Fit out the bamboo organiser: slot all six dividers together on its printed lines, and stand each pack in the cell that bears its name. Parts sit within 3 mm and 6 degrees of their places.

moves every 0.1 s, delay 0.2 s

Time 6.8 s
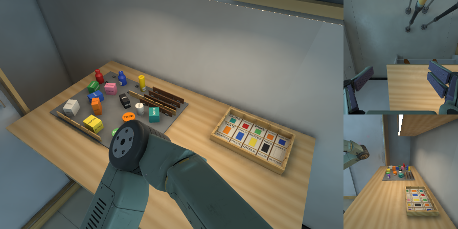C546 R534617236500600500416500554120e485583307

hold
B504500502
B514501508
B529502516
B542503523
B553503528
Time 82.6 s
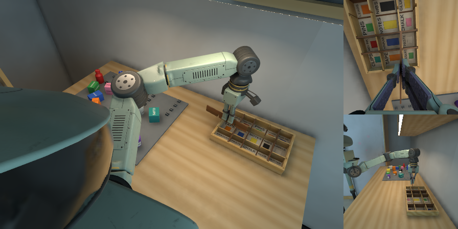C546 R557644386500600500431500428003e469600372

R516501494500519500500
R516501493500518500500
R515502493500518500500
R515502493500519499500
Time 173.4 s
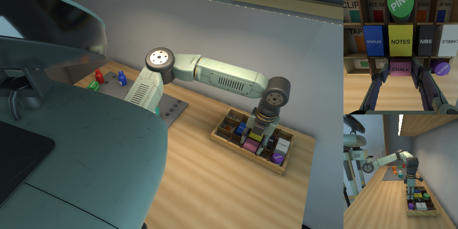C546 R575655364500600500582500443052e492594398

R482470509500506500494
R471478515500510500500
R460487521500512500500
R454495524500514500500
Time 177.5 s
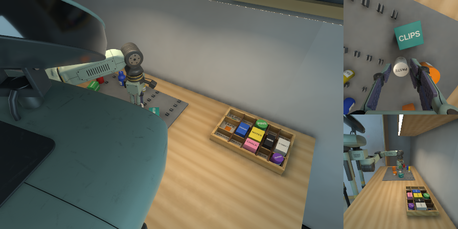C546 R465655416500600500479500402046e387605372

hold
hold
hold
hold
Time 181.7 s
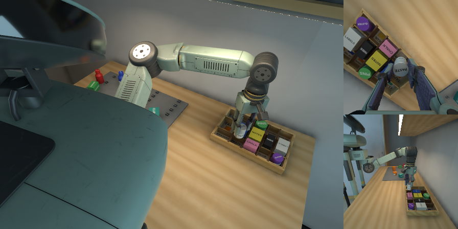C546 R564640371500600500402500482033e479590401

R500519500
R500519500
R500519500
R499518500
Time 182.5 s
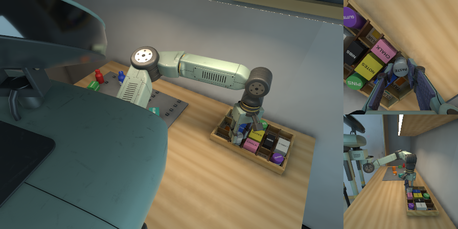C546 R564653371500600500402500482033e479596403

R500502500
hold
hold
R500500500500500500510
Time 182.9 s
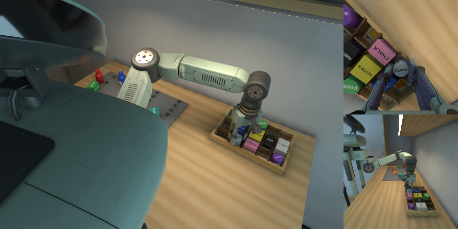C546 R564655371500600500402500482033e479597403

R500500500500500500506
hold
hold
hold
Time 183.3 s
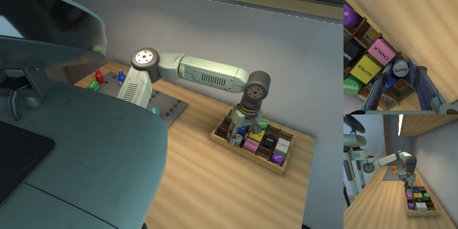C546 R564655371500600500402500482040e479597403

hold
R500490500
R498479501500499500500
R491470504500496500500
R483469509500492500505
R474478514500487500500
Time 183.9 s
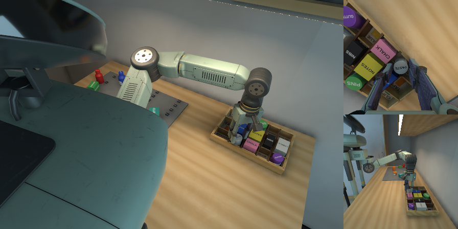C546 R564651371500600500402500482040e479595403

R466488517500484500500e462488499
R461495519500482500500
R461498519500481501500
R461500519499481501500
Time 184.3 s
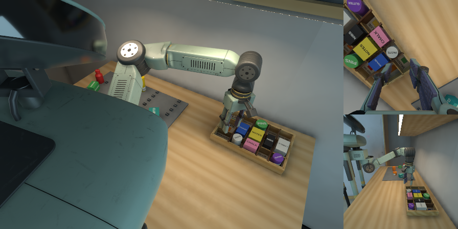C546 R553641377501600500406501465045e467589403

R462500518500482501500
R462500519500482501500
R462499519500482500500
R462500519500481500500
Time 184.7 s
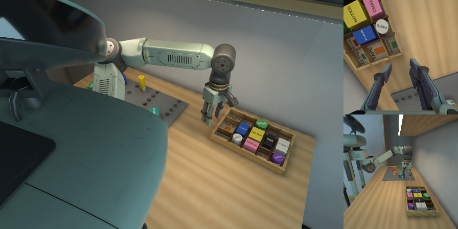C546 R537641385500600500420500441045e448588402

R462500519500481501500
R462499519499482501500
R462499519500482500500
R462500519500482500500
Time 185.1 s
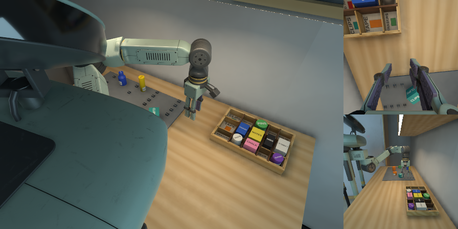C546 R521641394501600500439501421045e430588397

R462500519500482501500
R462499519500482501500
R461499519500481501500
R462500519500482501500
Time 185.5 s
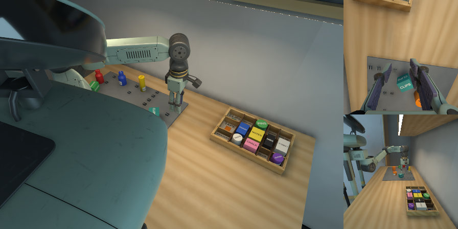C546 R505640403501600500462500408045e415588391

R461500519500482501500
R461499519500481500500
R461499519500481500500
R462500519500482500500
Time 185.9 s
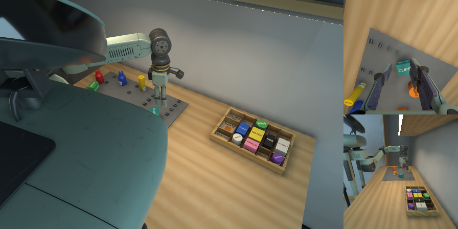C546 R488640411500600500488500401045e403589382

R462500519500482501500
R461499519500481501500
R462499519500481501500
R461500519501482500500
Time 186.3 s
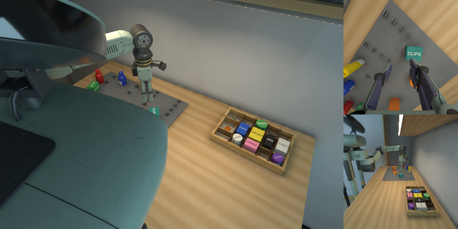C546 R472640420501600500516500401045e395590374

R461500519501482500500
R462499518500482501500
R462499519500482501500
R462499519500482500500
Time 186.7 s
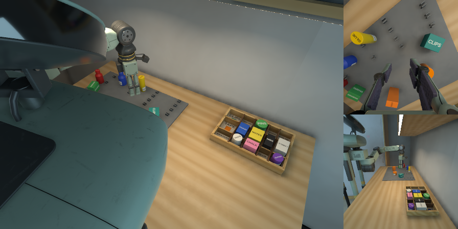C546 R456640428501600500542500409045e389590368

R461499519500481500500
R462500519500482501500
R462500519501482501500
R462500519501481501500
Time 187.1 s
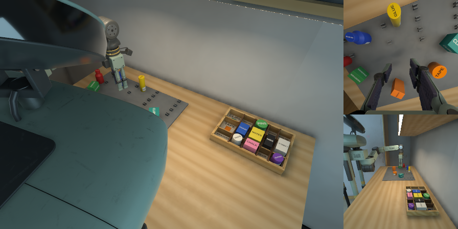C546 R440639437501600499565499424045e387591364

R462499519501482500500
R462499519500482500500
R463499519500482501500
R464500518500482501500
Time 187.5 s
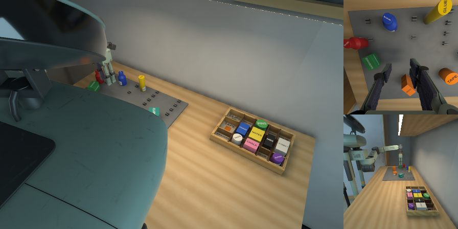C546 R423639446501600500583499445045e387591364

R466500517501483501500
R471502514501486501500
R477504511500489501500
R486508507500494500500
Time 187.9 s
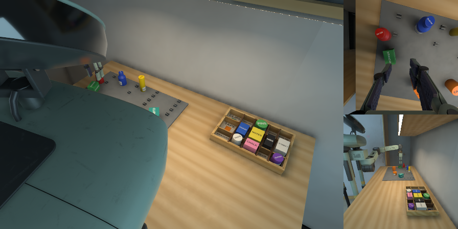C546 R408639454501600500595499468045e388592367

R494509504501497500500
R498507501
hold
hold
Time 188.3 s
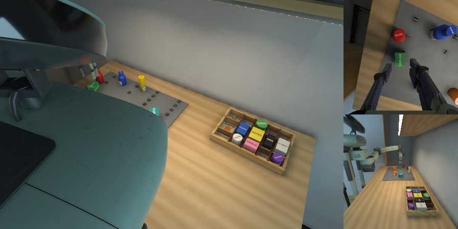C546 R401642457501600500598499479045e389594369

hold
hold
R500508500
R500517500
R499525500
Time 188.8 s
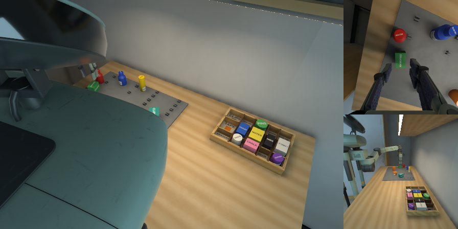C546 R401642457500600500598500479045e388594368

R499527500
R499522500
R500514500
R500506500
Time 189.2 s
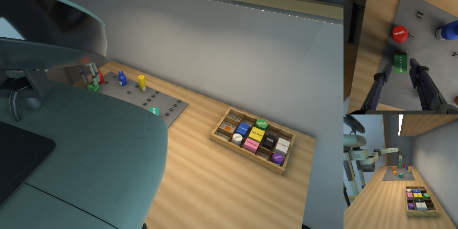C546 R401651457500600500598500479045e387598368

hold
hold
R500500500499500500480
hold
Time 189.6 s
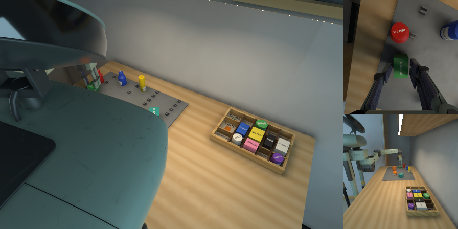C546 R401655457500600500598500479045e386600368

hold
hold
hold
hold
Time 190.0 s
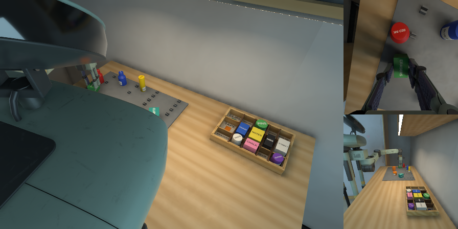C546 R401655457500600499598500479035e386600369

hold
hold
hold
hold
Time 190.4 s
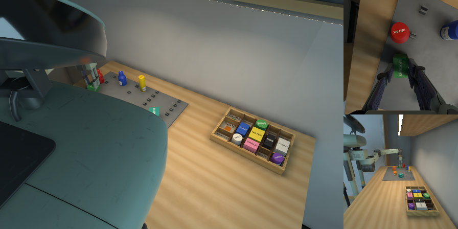C546 R401655457500600499598500479034e386600369

R500490500
R500477500
R502462499
R505454497500501500500
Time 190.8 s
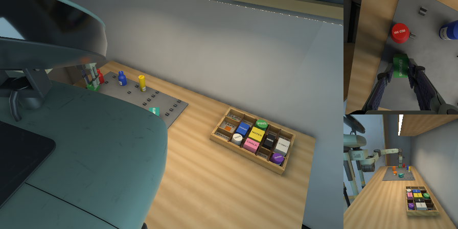C546 R401652457500600500598500479034e386599369

R515458493500506500500
R527468488500510500500
R538484482500514501500
R547495477500517500500
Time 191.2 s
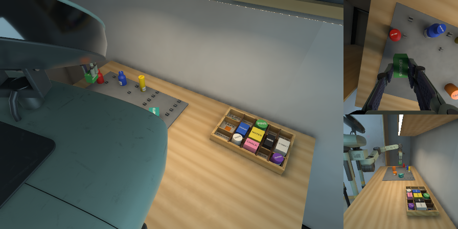C546 R405635455500600500597500474034e389591368

R550500476499518499500
R551501476499519499500
R551502476499519499500e498508503
R550502475499519499500e498512507
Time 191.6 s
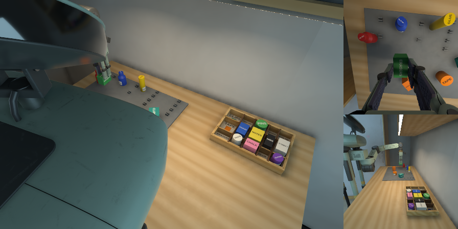C546 R425633445499600500587501451034e389587364

R550501476499518499500
R551501476500518500500
R552502476500519500500
R551501476499519499500
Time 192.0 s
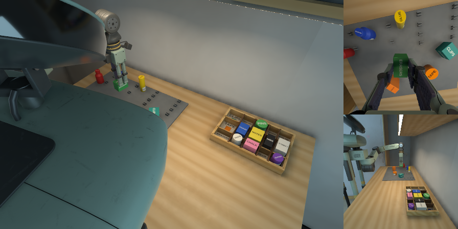C546 R446633434500600500570500429034e388589366

R552501476499519499500
R552501476500519499500
R550502476500518499500
R550502476499518499500
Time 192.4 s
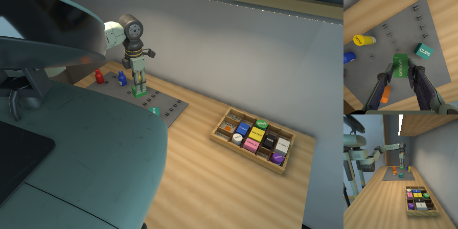C546 R468634423499600500548501412034e394588372

R552501475499519500500
R551501476500519500500
R550501476500519499500
R550501476500518499500
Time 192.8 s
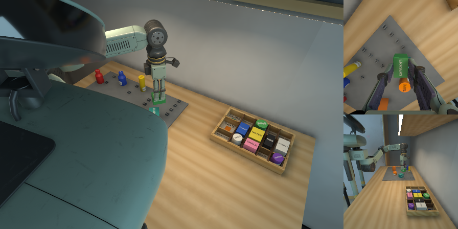C546 R489634412499600500522500402034e404587381

R550501476500518499500e539505528
R551501476500519500500e544513531
R550501476499519500500e547510527
R551501476499519500500
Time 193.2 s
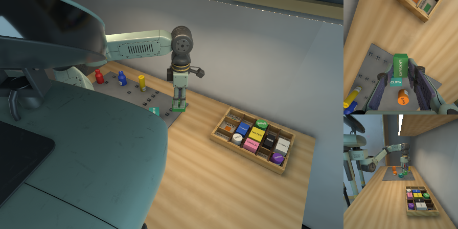C546 R510635401500600500495500400034e419586392

R550501476500518499500
R549501476500518499500
R548501478500517499500
R544501480500516499500
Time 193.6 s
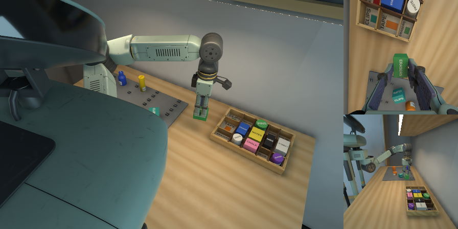C546 R532636390499600500467499406034e441588401

R537503482500514499500
R528505486500510499500
R516508492500506499500
R507509497
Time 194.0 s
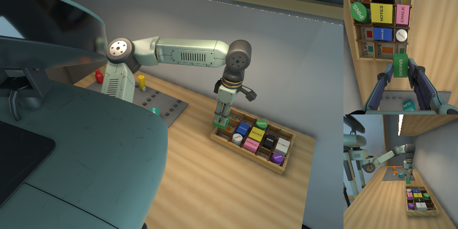C546 R549637381499600500447499415034e461588403

R502506499
hold
hold
R500500500500501500500
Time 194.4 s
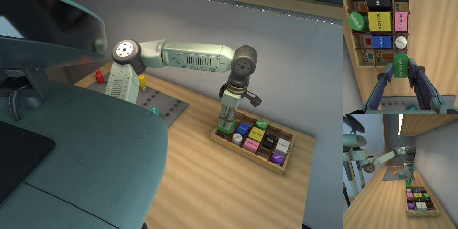C546 R552640380500600500444500417034e466590403

R500500500
R500500500500500500500
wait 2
R500507500
R500515500
R500519500
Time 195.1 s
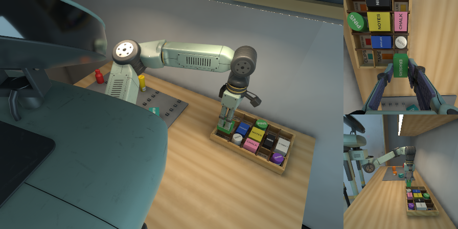C546 R552640380500600500444500417034e465590403

R500519500
R500518500
R500518500
R500515500
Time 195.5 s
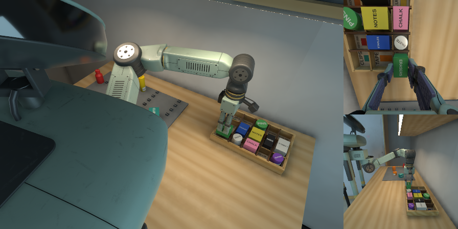C546 R552647380500600500444500417034e465593404

R499513500
R500508500
R500505500
hold
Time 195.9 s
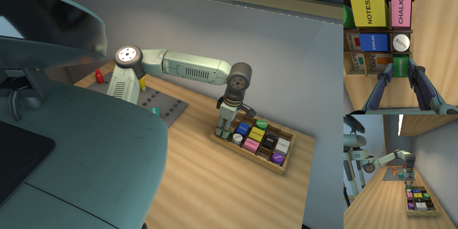C546 R552654380500600500444500417034e465596405

hold
hold
R500500500500500500510
R500500500500500500506
hold
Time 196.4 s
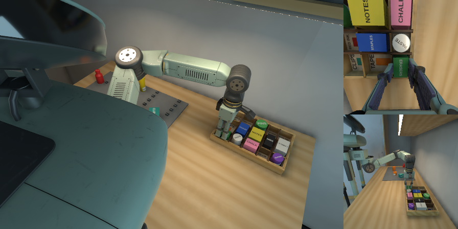C546 R552655380500600500444500417034e465597405

hold
hold
hold
R500491500
R498481501500501500500
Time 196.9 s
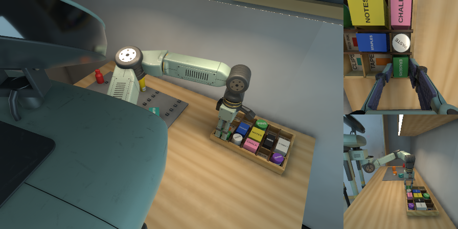C546 R552655380500600500444500417040e465597405

R490472502500503500500
R480470505500505500524
R467477508500509500500
R456488511500512500500
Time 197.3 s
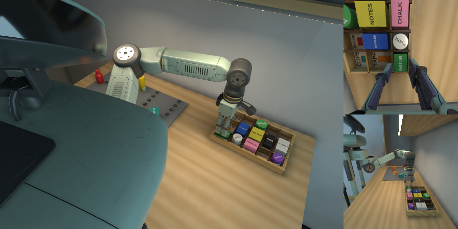C546 R550648380500600500442500418040e464594405

R451497512500513501500
R450501512500514501500
R448502512500515501500
R447502513500514501500e446510486
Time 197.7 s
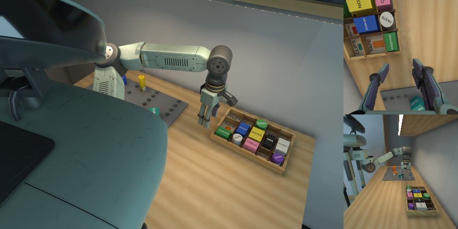C546 R534642385500600500430501428062e446594404

R447502513500514501500e445503479
R449502512499514501500e447504476
R449502511499514501500e450501471
R448502510500514501500e452503468
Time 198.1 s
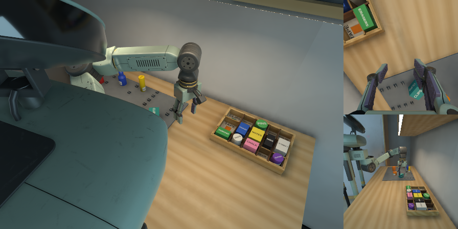C546 R512642391501600501417501445064e423598399

R447502510500514501500e453499462
R449502509500514501500e458502462
R448502508500514501500e460499457
R447502506500514500500e463495451
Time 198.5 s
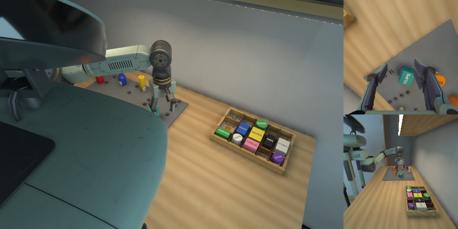C546 R490643396501600500407501463064e401600385

R450502505500513501500e469497454
R453502504500512501500e475506461
R461503503500510501500e481505467
R469506502500508500500e487500471
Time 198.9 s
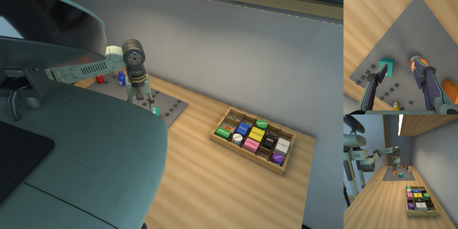C546 R468644399500600500401500483064e385599366

R482508501500505501500e493498483
R492509501e497501494
Re499502499
R500502500500500500500
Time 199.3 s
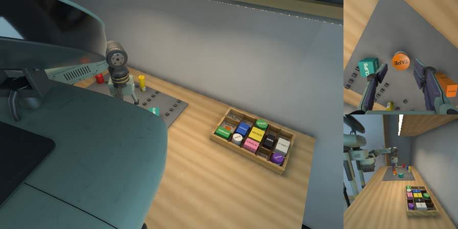C546 R454646400500600500400500495064e378601354

hold
hold
hold
R502510500
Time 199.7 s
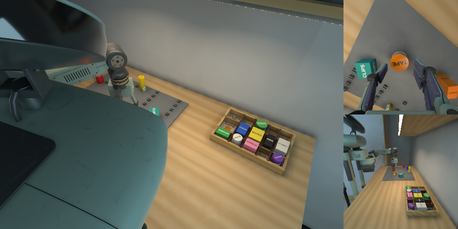C546 R454648401500600500400500495064e378602354

R503518499
R502519499
R501514499
R501508499
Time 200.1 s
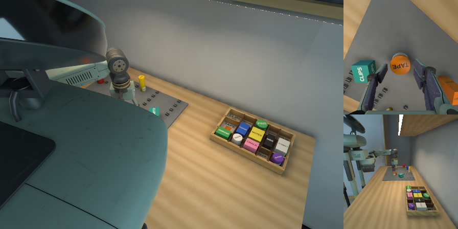C546 R455653400500600500400500495064e377603355

hold
hold
R499499500500500500480
hold
R500500500
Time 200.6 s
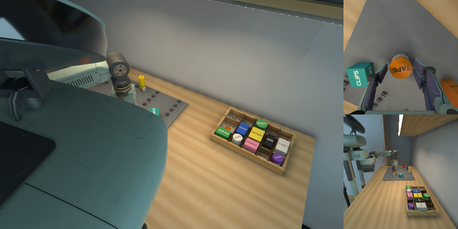C546 R455655400500600500400500495064e377605355

hold
hold
hold
hold
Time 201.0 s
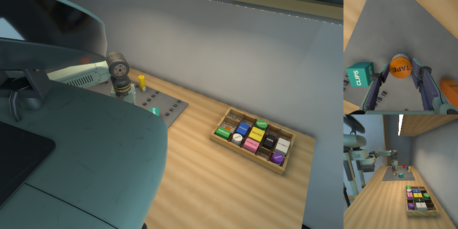C546 R455655400500600500400500495052e377605355

R500501500500500500490
hold
hold
hold
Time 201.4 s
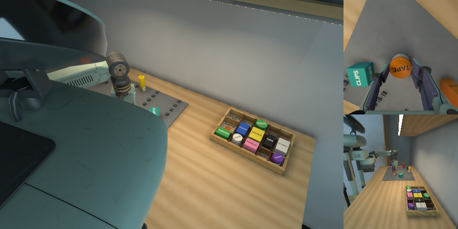C546 R455655400500600500400500495052e377605355

hold
R500491500
R501480500
R506468500500502500500
R513464500500505500500
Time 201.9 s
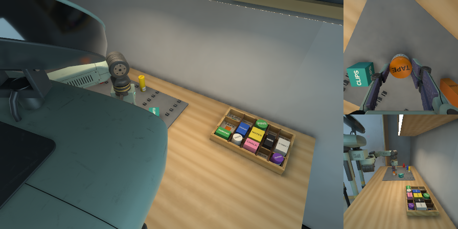C546 R455654400500600500400500495051e377605355

R524470500499510500500e515479520
R536481498499514500500
R543492498500517500500
R545498498500518500500
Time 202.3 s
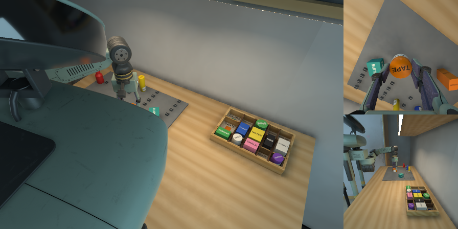C546 R460640400500600500400500503051e381597359

R546500498500518499500
R547500498500518499500
R547500498500518499500e535493533
R547500498500518499500
